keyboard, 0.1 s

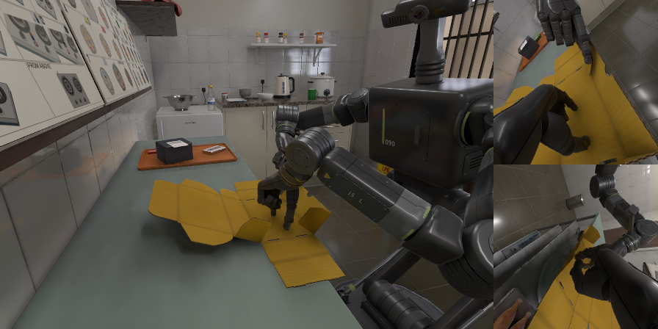R 88 301 735, -48 84 -25, 39 -5 -92, 0, tips 33 78 94, 29 111 121, 5 40 64, -10 38 59, -22 38 55. L 75 332 573, -7 100 -2, 37 1 -93, 32, tips 15 -14 125, 16 -79 126, 6 -43 74, -10 -41 66, -22 -39 60. Base. Camera 1169, 0 33 95, 100 1 0

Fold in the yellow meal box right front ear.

R> a5 r8 w4 L> x1
